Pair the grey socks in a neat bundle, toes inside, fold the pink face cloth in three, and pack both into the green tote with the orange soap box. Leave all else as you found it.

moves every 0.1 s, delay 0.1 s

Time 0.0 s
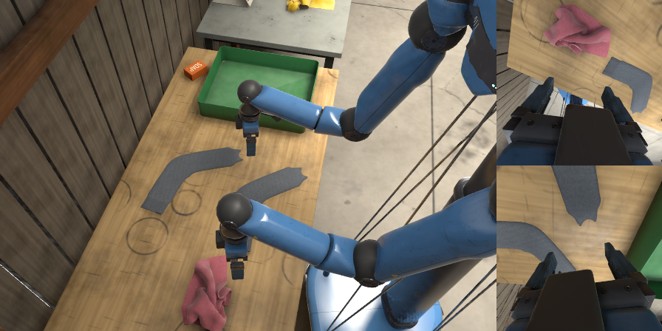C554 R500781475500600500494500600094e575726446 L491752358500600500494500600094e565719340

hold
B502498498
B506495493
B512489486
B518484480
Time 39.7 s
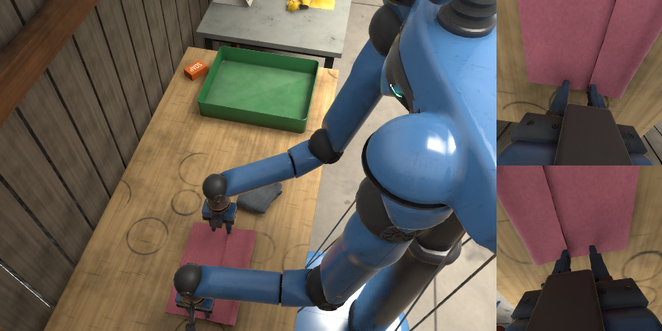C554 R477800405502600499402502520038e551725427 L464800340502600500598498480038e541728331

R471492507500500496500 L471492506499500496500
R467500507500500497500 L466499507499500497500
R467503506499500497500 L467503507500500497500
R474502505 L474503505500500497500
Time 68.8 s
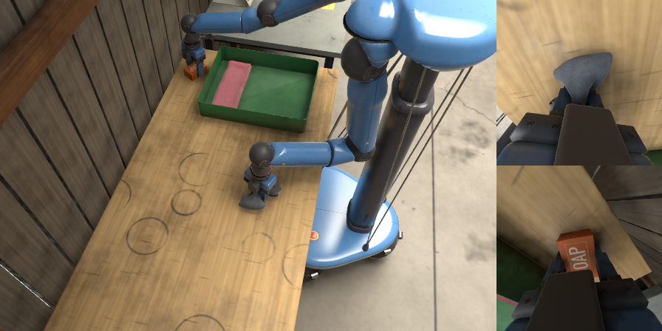C554 R444805593498600500431498572055e519722574 L508806437499600501420499560029e585760454

L501502500499500499490
L502502499499500499490
hold
hold
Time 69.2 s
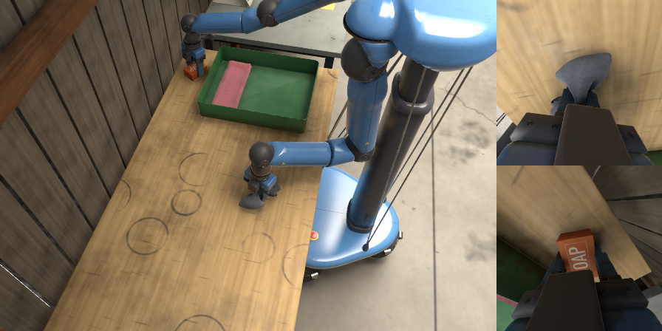C554 R444805593498600500431498572055e519722574 L508806437499600500420499560021e585760454

L501503500
hold
L501502500500501499490
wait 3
R500500499
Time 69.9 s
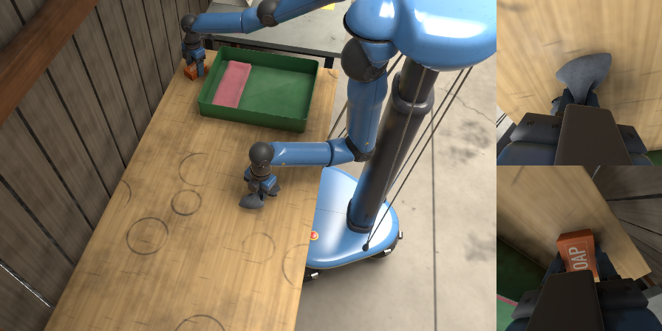C554 R444805593498600500431498572055e519722574 L508806437499600500421499561020e585760454

R500497499e499495500 L501499499e500496500
R499491500e499488500 L501493499e500490500
R499483500e499482500 L501486500e500484500
R500477500e501482500 L501478500e500480500
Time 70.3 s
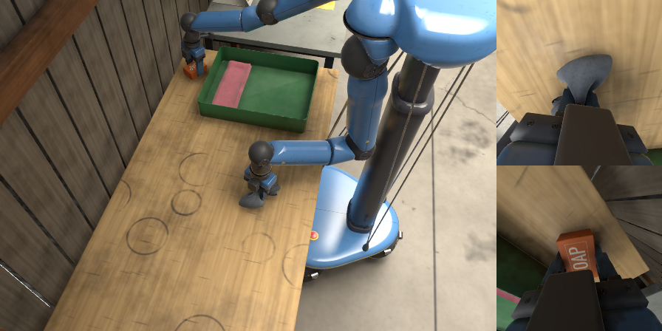C554 R444802592498600500431498572055e519720574 L508804437500600500421500561020e585758454

R501472500e504485499 L501473500e499479500
R501475500e502483499 L500475500e499480500
R500479500e500480500 L500479500e499480500
R500480500e500479500 L500481500e500480500
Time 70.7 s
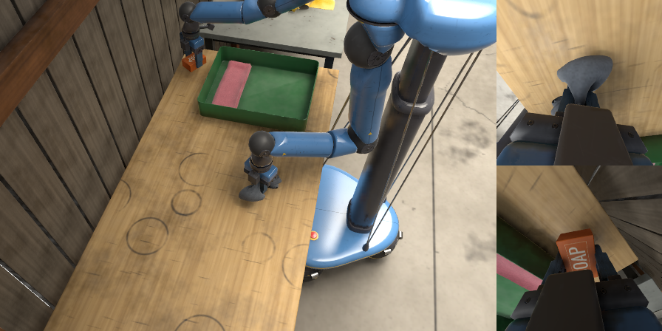C554 R444790592498600500431498572055e520710574 L508792437500600500421500561020e585747454

R500480500e500479500 L500481500e500480500
R501479500e500480500 L500479500e500480500
R501478500e500480500 L500479500e500480500
R501479500e499479500 L501480500e500479500
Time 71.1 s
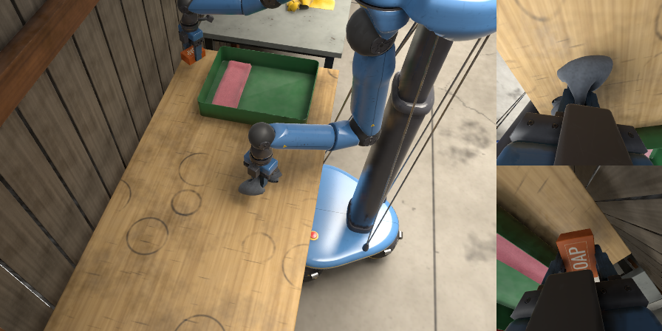C554 R444781592498600500431498572055e520701574 L508783437500600500421500561020e585738454

R500480500e499478500 L501480500e500479500
R500480500e499478500 L500481500e500480500
R500484500e497476500 L500485500e501480500
R500491500e497481500 L500491500e501486500
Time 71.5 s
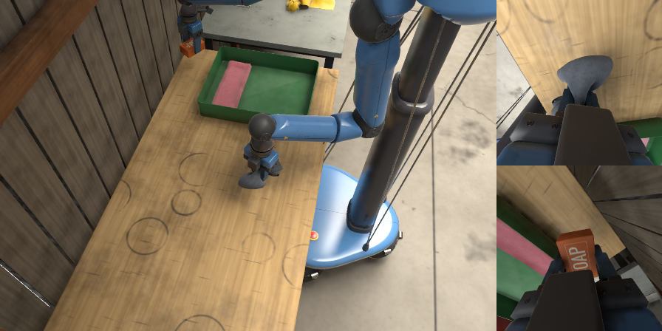C554 R444773592498600500431498572055e520694574 L508776437500600500421500561020e585731454

Re498493500
hold
hold
hold
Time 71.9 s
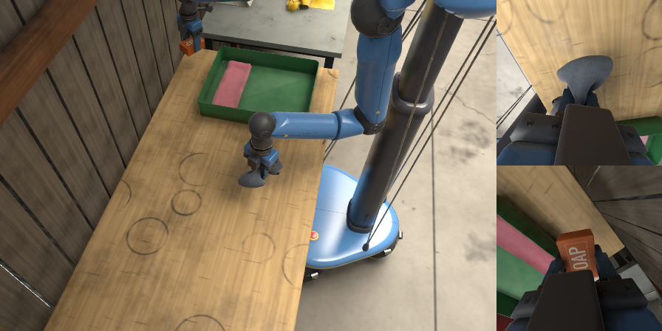C554 R444772592498600500431498572055e519689574 L508774437500600500421500561020e586728454

hold
R510500498 L502500512
R522500496 L503500526500501500500
R533501494500498500500 L504499539500505500500
R539500493500495500500 L505499548501510500500
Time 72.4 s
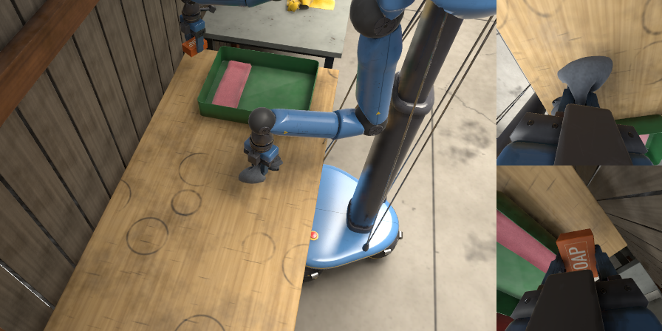C554 R448773592498600501431498572055e526698572 L508775443500600500421500561020e587727453

R544501492500492499500 L506499553501515500500
R547501492500491499500 L506499556501519500500
R548501491500490499500 L505500558501521500500
R548502491500490499500 L505500559501522500500
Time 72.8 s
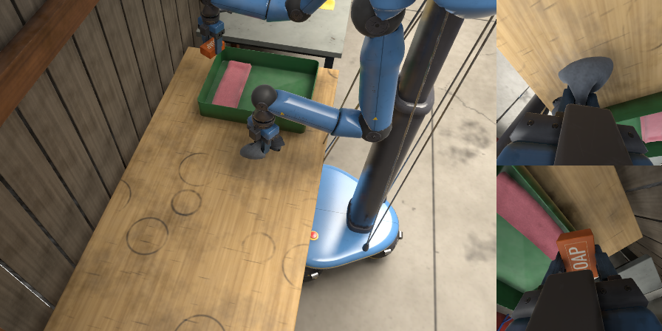C554 R470773588498600501422498563055e551718567 L511774469500600499439500579020e585728445

R547502492500490499500 L506500559501522500500
R548502492500490500500 L506499559501521499500
R548501492499490500500 L505499560501521499500
R548501492499490499500 L505499560501521500500
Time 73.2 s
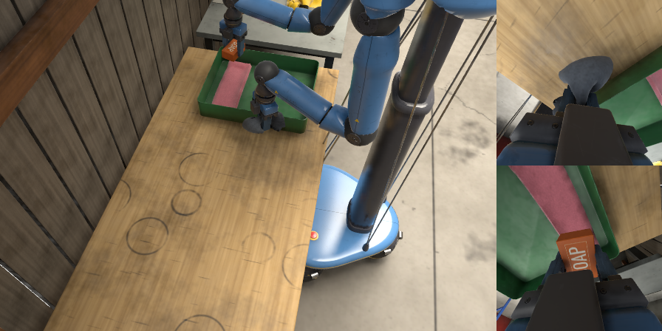C554 R488773585497600501414498552055e566725563 L513775492500600499463500593019e577729445

R547501491500490499500 L505499559501522500504
R547502491500490499500 L505499559501522499500
R547502492500490499500 L505499559501521499500
R547501492500490500500 L505499559501521500500
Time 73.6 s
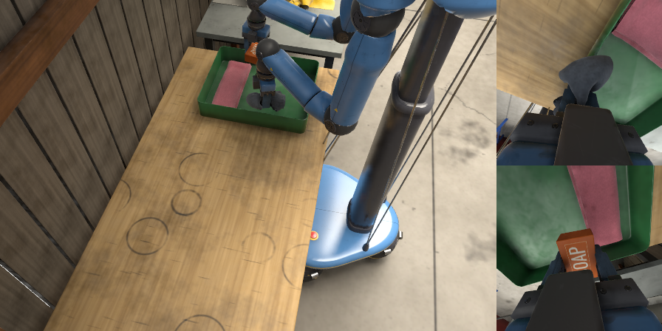C554 R512774581498600500407498536055e591729557 L515775521500600499499501600019e562728461

R540501493500491500500 L505499551501519500500
R530501495500493499500 L504499538501514500500
R517500497 L501499522501508500500
R506499498500499500500 L499499508
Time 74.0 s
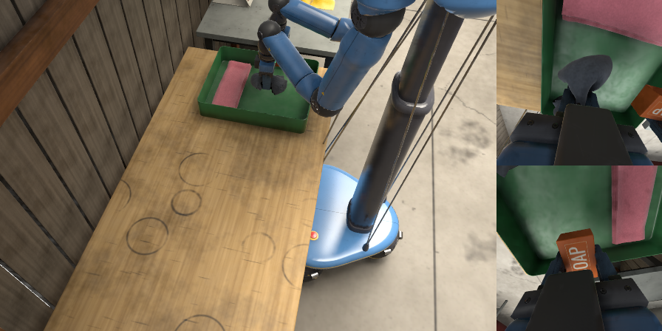C554 R527775579498600499403498525055e602729553 L517775540500600500521500598019e557726471

hold
hold
hold
L501500500
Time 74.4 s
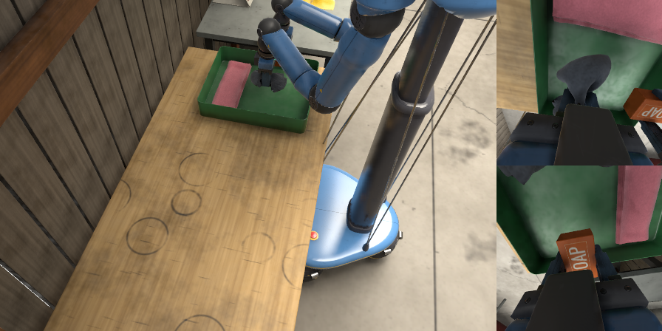C554 R528775578498600499403499524055e604728552 L517774542500600500523500597019e557725473

hold
L501500500500501500500
hold
hold
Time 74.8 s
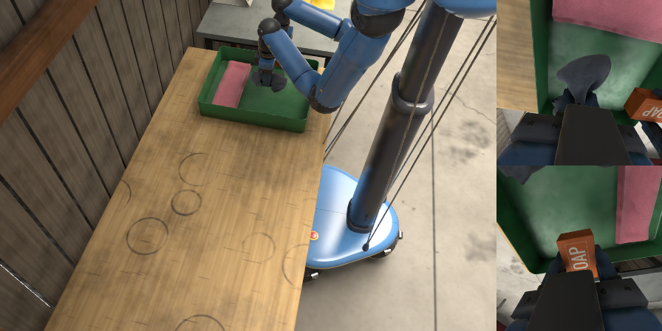C554 R528775578498600499403499524055e604728552 L517775542500600500524500597019e557725473

R501499500
R501499500
L501499500
R500501500 L501501500
R500509500 L500510500
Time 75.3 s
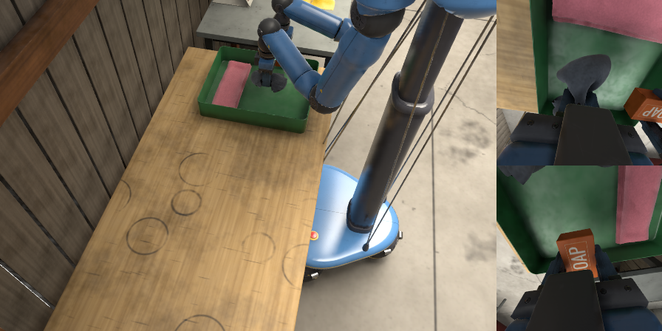C554 R528775578498600499403499524055e604728552 L517775542500600500524500597019e557725473

R500518500 L500520500
R500529500 L500530500
R500536500 L500537500
R501538499 L500539500
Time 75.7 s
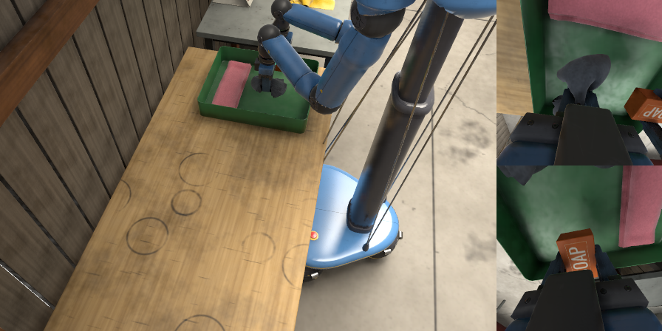C554 R528783578499600499403499524055e604728552 L517783542500600500524500597019e557726472

R501536499 L500537500
R500530500 L500532500
R500523500 L500525500
R500515500 L500516500
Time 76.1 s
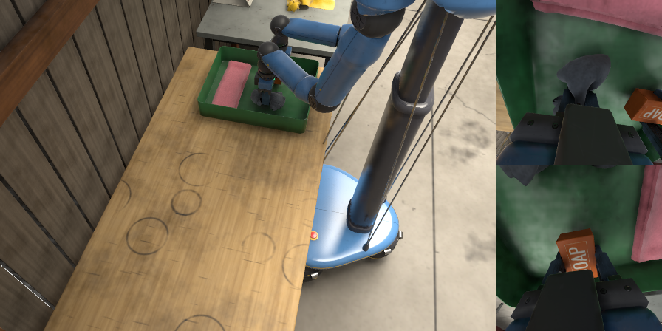C554 R528799578499600499403499524055e604728552 L517800542500600500524500597019e556725474

R500509500500500500524 L500509500500500500540
R500504500 L500504500500500500540
L501501499500500500540
L500501499500500500540
